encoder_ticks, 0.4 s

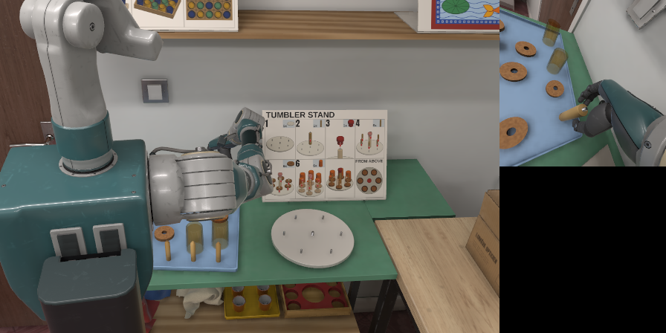R joints 51 24 -14 39 55 -67 -57, 699 -286 1010, -2 -1 -100, 76 65 -2, 38, tips 15 20 124, 24 73 126, 6 73 125, -10 40 66, -22 39 59. Torso joints 917. Base. Camera -535 -111 1867, 81 -18 -56, -19 -98 4
2628,2315,1887,2486,2676,1286,1401,38,15,20,124,24,73,126,6,73,125,-10,40,66,-22,39,59,917,0,0,2048

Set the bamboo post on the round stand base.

2628,2315,1887,2486,2676,1287,1400,24,15,27,124,23,65,125,6,65,125,-10,40,66,-21,39,58,918,0,0,2048
